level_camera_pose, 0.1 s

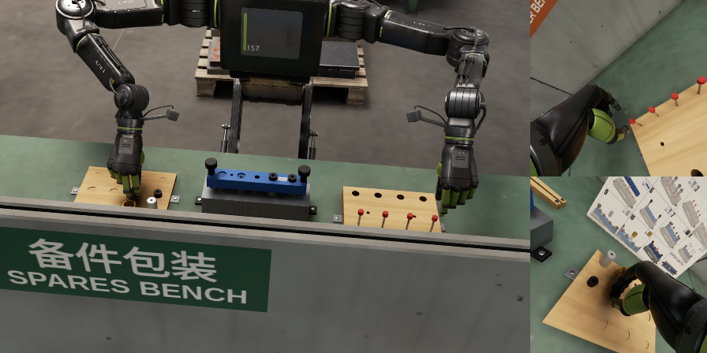R -280 1037 1068, 0 100 0, -8 0 -100, 13, tips 15 33 125, 24 60 125, 7 62 125, -10 41 58, -21 40 53. L 427 924 929, 0 100 -1, 8 1 100, 20, tips 15 -22 125, 15 -72 125, 6 -43 75, -10 -40 66, -22 -39 60. Base. Camera 1869, 3 68 73, 100 -4 0
R430759517500600500492500400013t500500500i500500500m500500500r500500500l500500500 L607731482500600499508501600020t500500500i500500500m500500500r500500500l500500500 B500500500

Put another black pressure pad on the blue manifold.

R430753517500600500492500400001t501508498i499496499m499496499r500501498 Li499499500r500500499l501500500
